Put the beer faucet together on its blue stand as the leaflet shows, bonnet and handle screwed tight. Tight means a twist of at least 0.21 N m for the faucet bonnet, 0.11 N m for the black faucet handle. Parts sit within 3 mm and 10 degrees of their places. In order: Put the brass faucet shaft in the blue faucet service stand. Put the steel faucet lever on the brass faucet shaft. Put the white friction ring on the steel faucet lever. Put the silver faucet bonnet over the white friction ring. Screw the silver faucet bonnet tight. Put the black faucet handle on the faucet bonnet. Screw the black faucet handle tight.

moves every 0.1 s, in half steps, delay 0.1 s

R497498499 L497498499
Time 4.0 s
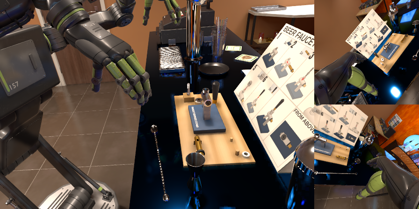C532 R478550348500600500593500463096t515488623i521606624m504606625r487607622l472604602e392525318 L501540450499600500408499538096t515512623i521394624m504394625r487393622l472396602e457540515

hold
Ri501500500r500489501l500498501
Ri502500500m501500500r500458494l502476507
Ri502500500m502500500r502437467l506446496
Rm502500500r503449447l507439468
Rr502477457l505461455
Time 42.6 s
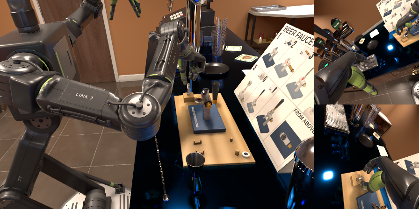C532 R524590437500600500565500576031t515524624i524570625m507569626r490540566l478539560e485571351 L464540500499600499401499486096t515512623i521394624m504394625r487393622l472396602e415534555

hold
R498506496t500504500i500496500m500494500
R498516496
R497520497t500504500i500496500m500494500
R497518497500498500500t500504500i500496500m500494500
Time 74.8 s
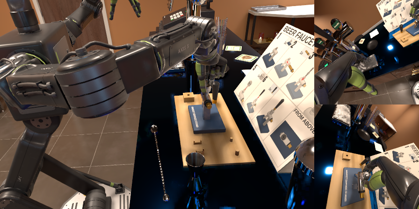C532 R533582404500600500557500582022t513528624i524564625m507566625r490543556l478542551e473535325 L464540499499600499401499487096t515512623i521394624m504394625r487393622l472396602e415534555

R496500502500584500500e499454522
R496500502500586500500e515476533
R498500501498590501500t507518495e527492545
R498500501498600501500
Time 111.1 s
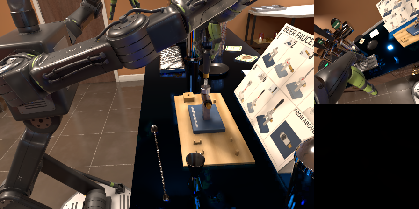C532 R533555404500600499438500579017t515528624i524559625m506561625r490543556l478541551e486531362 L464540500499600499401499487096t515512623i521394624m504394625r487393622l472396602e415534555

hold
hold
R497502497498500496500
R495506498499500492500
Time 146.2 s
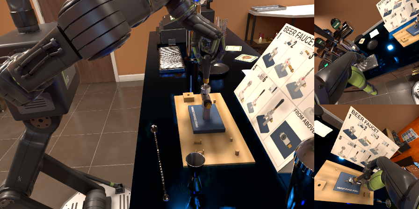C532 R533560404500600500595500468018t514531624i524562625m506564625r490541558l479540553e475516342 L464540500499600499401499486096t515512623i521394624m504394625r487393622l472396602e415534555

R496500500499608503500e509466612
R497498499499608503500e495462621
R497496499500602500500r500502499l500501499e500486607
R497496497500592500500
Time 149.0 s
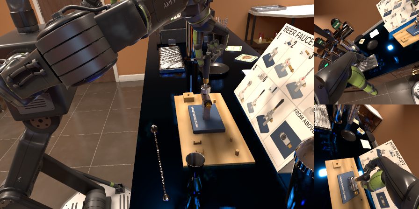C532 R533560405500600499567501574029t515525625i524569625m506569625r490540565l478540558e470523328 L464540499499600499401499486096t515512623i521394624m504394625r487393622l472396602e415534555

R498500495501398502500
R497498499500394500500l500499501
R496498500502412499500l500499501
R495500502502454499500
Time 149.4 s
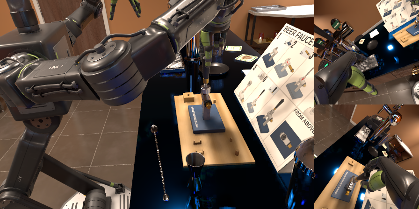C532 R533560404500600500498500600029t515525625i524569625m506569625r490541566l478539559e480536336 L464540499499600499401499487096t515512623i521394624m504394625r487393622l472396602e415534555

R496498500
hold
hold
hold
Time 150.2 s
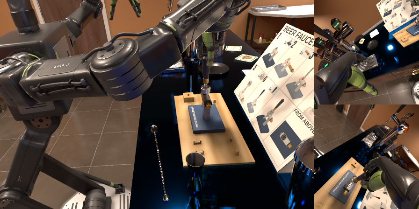C532 R533560404500600500487500599029t515525625i524569625m506569625r490541566l479539560e482537340 L464540500499600499401499486096t515512623i521394624m504394625r487393622l472396602e415534555

hold
R497498497500506500500t500507500i500495500m500495500
R497498497500514500500
R496498500500524500500i500495500m500495500
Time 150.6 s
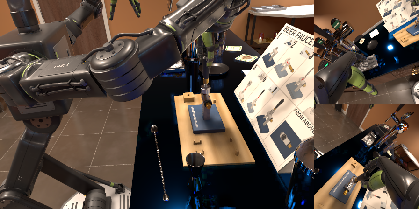C532 R533560404500600500490500599023t515528625i524566625m506566625r490541566l479539560e482537340 L464540500499600499401499487096t515512623i521394624m504394625r487393622l472396602e415534555

R497498499500536500500t501503499i500499500m500499500e482490471
R497498499500564500500t501508498i499497499m500497499r500500498l500500499
R497498497500590500500t502514496i499494498m500495498r500500497l501500497
R497498499500598500500t502514495i499493497m500494497
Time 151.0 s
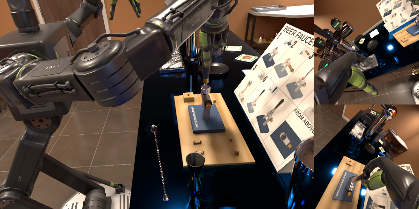C532 R533560404499600499528501596019t515531625i524565625m506564625r490541565l478539559e478535333 L464540500499600499401499487096t515512623i521394624m504394625r487393622l472396602e415534555

R498498501500598500500t502515496i499492498m500493497r500500497l501501497
R498498501502596499500t502514496r500500497l501501497e480456496
R498496501502596499500
R498496501500598500500r500500497l500500498
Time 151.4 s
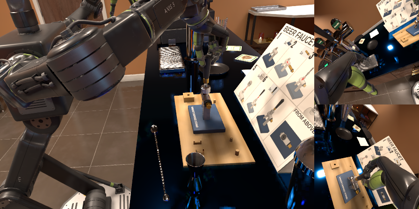C532 R533561404499600500585501553017t514532624i524564625m506564625r490540561l479540555e472528327 L464540499499600499401499486096t515512623i521394624m504394625r487393622l472396602e415534555

R498498501500604500500
R498498501500606500500t503514496r500501497l500500498e519452571
R498496501498606501500
R500496500498606501500
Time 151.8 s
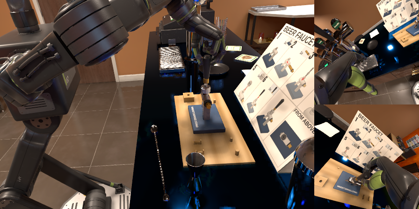C532 R533561404500600500598501480017t514532624i524564625m506564625r490541558l479540553e474519337 L464540499499600499401499487096t515512623i521394624m504394625r487393622l472396602e415534555

R497498499498608501500r499501498l500501499e521476600
R497500499498608501500e506462611
R497498497498606501500e497462615
R495496498500578500500r500501499l500501499e496478588
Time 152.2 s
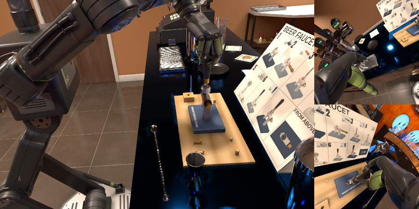C532 R533561404500600500554500416017t514532624i524564625m506564625r490542556l478541552e477511358 L464540500499600499401499486096t515512623i521394624m504394625r487393622l472396602e415534555

R497496499500534500500
R498496496500508500500
hold
hold
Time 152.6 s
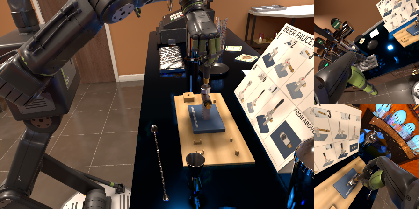C532 R533560404500600500531500405017t514532624i524564625m506564625r490543556l478542551e477509369 L464540500499600499401499486096t515512623i521394624m504394625r487393622l472396602e415534554

hold
hold
hold
R497498497
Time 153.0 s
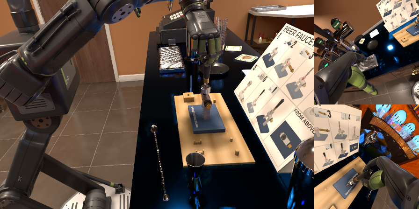C532 R533560404500600500531500405017t514532624i524564625m506564625r490543556l478542551e477509369 L464540500499600499401499487096t515512623i521394624m504394625r487393622l472396602e415534555

hold
hold
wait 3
R497496497500482500500t503512497i499493498m500494498
R497496497500458500500t501505499i500497499m500498499
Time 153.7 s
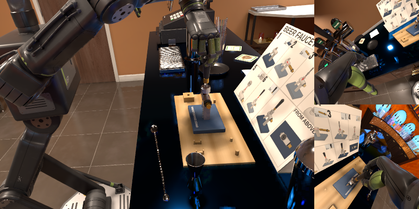C532 R533560404500600500531500405017t514532624i524564625m506564625r490543556l478542551e477509369 L464540500499600499401499487096t515512623i521394624m504394625r487393622l472396602e415534555

R498496496502428499500t500499500i500501500m500501500e483486438
R497496497502406499500t499497500i500503500m500503500
R496496495500396500500t499496500i500505500m500505500
R497498497500396500500t500496500e481518405
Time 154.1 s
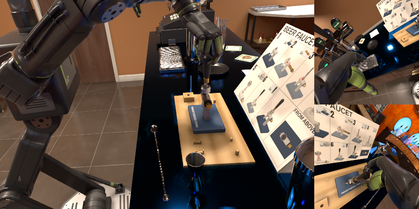C532 R533560404500600500573500431021t515529625i524566626m506565625r490543556l478542551e473507356 L464540500499600499401499487096t515512623i521394624m504394625r487393622l472396602e415534555

R497500499501394502500t500496500i500502500m500502500r500499502l500499501
R498498501503394501500r500497503l501497503
R499500498502398499500r500498506l501498505e489550426
R498500496502400499500r500499504
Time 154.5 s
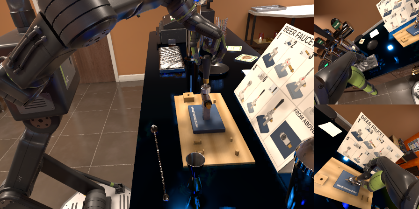C532 R533560405499600499600501504029t514525625i524569625m506569625r490541557l478540552e470513336 L464540500499600499401499487096t515512623i521394624m504394625r487393622l472396602e415534555

R497498497503402501500r500500503l500500502
R499498498503402501500r500500502l500500502e521572479
R499498498500400500500r500500502e538588502
R500500496500398500500t501500500r500500502
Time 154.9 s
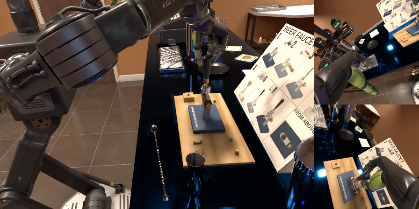C532 R532560405500600499571501571030t514525625i524569625m506569625r490540562l478539556e471526328 L464540499499600499401499487096t515512623i521394624m504394625r487393622l472396602e415534555

R498502496501396502500r500500502l500500502
R497498499501394502500r500500502
R496498500502424499500r500500502
R496498500502466499500l501500501
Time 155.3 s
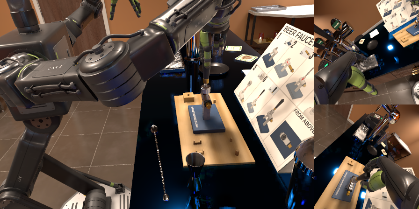C532 R533560404499600499502501600030t515525625i524569625m506569625r490540565l478539558e480537337 L464540499499600499401499487096t515512623i521394624m504394625r487393622l472396602e415534555

hold
hold
hold
hold
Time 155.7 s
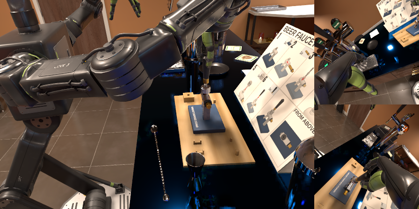C532 R533560404500600500487500599030t515525625i524569625m506569625r490540566l479539559e482537340 L464540500499600499401499487096t515512623i521394624m504394625r487393622l472396602e415534555

R500498500
R500498500
hold
hold
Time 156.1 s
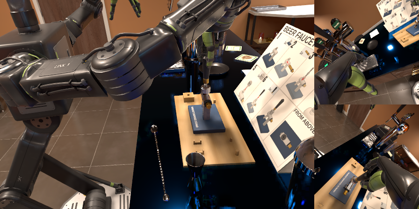C532 R533560404500600500487500599030t515525625i524569625m506569625r490540566l479539559e482537340 L464540500499600499401499486096t515512623i521394624m504394625r487393622l472396602e415534555

R497498497500506500500t500503500i499497500m500498500
R497498499500514500500t500506500i499495500m500495500
R499498498500524500500i500495500
R498498496499536498500t500505500i500495500m500495500
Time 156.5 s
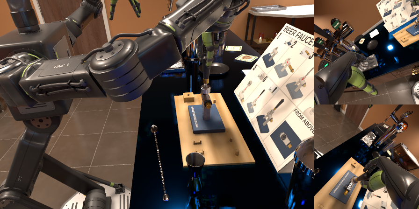C532 R533560404499600500492500600025t515527625i524567625m506567625r490540566l479539559e482537339 L464540500499600499401499487096t515512623i521394624m504394625r487393622l472396602e415534555

R497500497499562498500t500500499i500495500m501500500
R497500499500586500500t501510497i499496499m500496498r500500499l500500499e466482449
R497498499500596500500t502521493i499492497m499491496r500500497l500500498
R497498499500600500500t503529489i498489495m499487494l500500497
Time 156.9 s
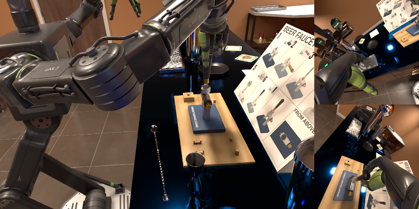C532 R533560404500600499535501594019t515529624i524562626m507565625r490540566l479539559e477535330 L464540499499600499401499486096t515512623i521394624m504394625r487393622l472396602e415534555

R496498502502600499500r500500497
R498496501502596499500i498488496m500486494r500500497l501501497e492456512
R498496501502582499500r500500497
R498496501500568500500r500500497l501501498
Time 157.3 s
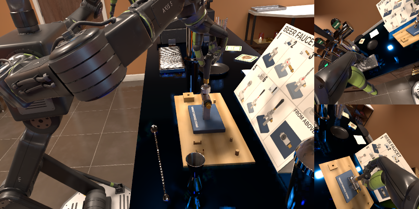C532 R533561404499600500589501546016t515532624i524562625m506564625r490540562l479539556e472527328 L464540499499600499401499487096t515512623i521394624m504394625r487393622l472396602e415534555

R498496501500562500500t503522492i498490497m499487495r500500497l500500498
R498496501500560500500t502519494i498491497m499489496l500500498
R499496498500558500500t502518494i498492497r500501498l500500498e511472543
R499496498500558500500r500501498l500501498
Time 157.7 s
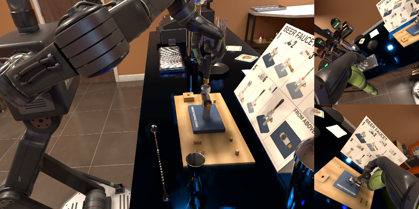C532 R533560404499600500600501499016t515532624i524562625m506565625r490540559l479540553e474522335 L464540500499600499401499487096t515512623i521394624m504394625r487393622l472396602e415534555

R497498499500558500500t503518494m500490496
R497498499500560500500
R498498496500560500500t505521493i499491497m500488495r499502499l500501500e512482556
R498498496500556500500t506524491i499490496m500486494
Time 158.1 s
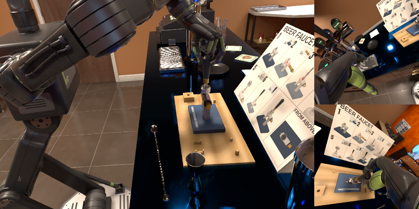C532 R533560404500600500590501456017t513532624i523562625m506565625r490541557l479541551e477517345 L464540500499600499401499487096t515512623i521394624m504394625r487393622l472396602e415534555

R497498499500542500500t508526489i498489496m499485493
R497498499498528501500t509526490
R498498496498520501500m499484493e500488524
R498498496500520500500t510526490e495482524
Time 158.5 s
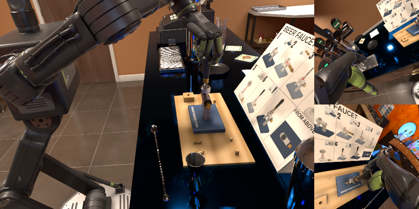C532 R533560405500600500571500430016t511532623i524561624m506565625r490542556l478542551e479515354 L464540500499600499401499486096t515512623i521394624m504394625r487393622l472396602e415534555

R497498497500520500500e495484524
R497498497500498500500e502502499
Rt512527490
R500498496
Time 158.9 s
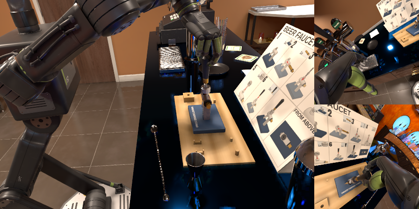C532 R533560405499600500565500424016t511532624i524560624m507565625r490542556l478542551e478513357 L464540500499600499401499487096t515512623i521394624m504394625r487393622l472396602e415534555

hold
hold
hold
hold
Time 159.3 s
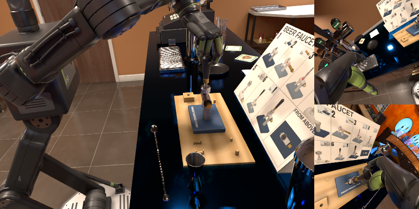C532 R533560404499600500567500426016t512532624i524561624m507565625r490542556l478542551e478514356 L464540500499600499401499487096t515512623i521394624m504394625r487393622l472396602e415534555

Rt512527489m498484493
R498498496500484500500t506514496i499495498m499492497
R497498497500458500500t499500500i500499500m501500500
R497498497502438499500t500498500i500502500m501502500
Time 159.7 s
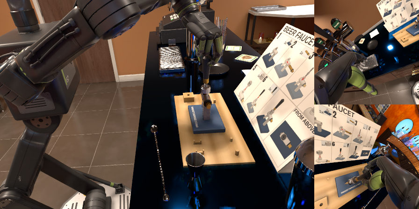C532 R533560405499600500571500429016t513532624i524561625m506565625r490542556l478542551e478514355 L464540500499600499401499486096t515512623i521394624m504394625r487393622l472396602e415534555

R498498495502432499500t500496500i500504500m501504500
R498488495500448500500t501489500i500511500m500510500r500499502l500499501
R497472499500474500500t502478500i500522501m499520500r501497503l501498505e489492485
R496452500t502482500i500518501m499514500r500498506l500499503
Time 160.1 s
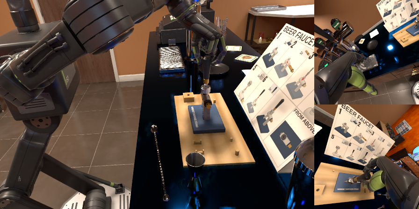C532 R533560404499600500594501466027t512526624i524566625m507570625r490542557l478542551e476516343 L464540499499600499401499487096t515512623i521394624m504394625r487393622l472396602e415534555

R491434495t502490500r500499504l501498503
R477434478r500500503l501498503
R458450455501500497500r500500502
R447470441r500500502l500500502
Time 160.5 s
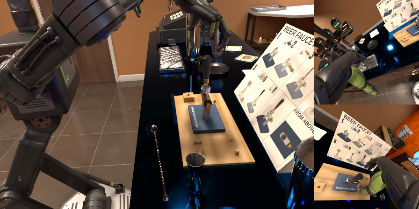C532 R531548403499600500595501469060t515509624i524584626m507584625r490540562l479539556e472512342 L464540500499600499401499486096t515512623i521394624m504394625r487393622l472396602e415534555

R446482439r500500502e463500442
R453490449501498502500r500500502l500500501e465500452
R460494459l500500502
R472496473r500501501
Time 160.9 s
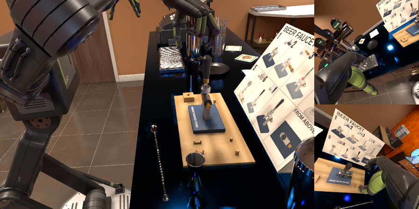C532 R520543391501600500595499470060t515509624i524584626m506584625r490540565l479539558e464511329 L464540499499600499401499487096t515512623i521394624m504394625r487393622l472396602e415534555

R487496486
Rr500500501
hold
R498498501
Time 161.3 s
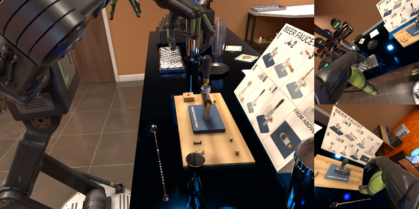C532 R517543387500600500595500470060t515509624i524584626m506584625r490540566l478539560e462512325 L464540500499600499401499486096t515512623i521394624m504394625r487393622l472396602e415534555

hold
hold
R496498500
hold
hold
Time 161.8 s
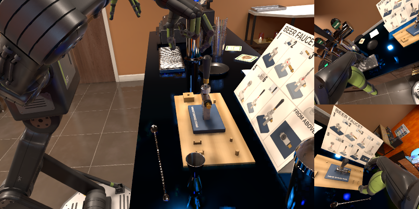C532 R517543387500600500595500470060t515509624i524584626m506584625r490540566l478539560e462512326 L464540499499600499401499487096t515512623i521394624m504394625r487393622l472396602e415534555

hold
hold
hold
hold
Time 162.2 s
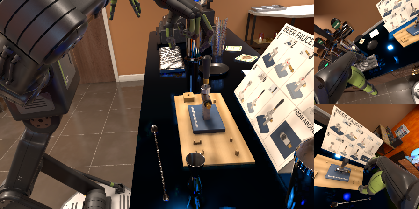C532 R517543387500600500595500470060t515509624i524584626m506584625r490540566l478539560e462512326 L464540500499600499401499487096t515512623i521394624m504394625r487393622l472396602e415534555

hold
hold
hold
hold
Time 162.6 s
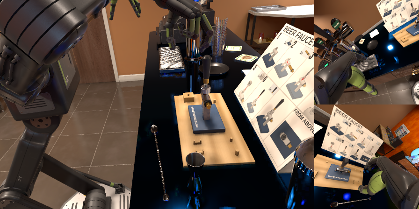C532 R517543387500600500595500470060t515509624i524584626m506584625r490540566l478539560e462512326 L464540499499600499401499487096t515512623i521394624m504394625r487393622l472396602e415534555

done
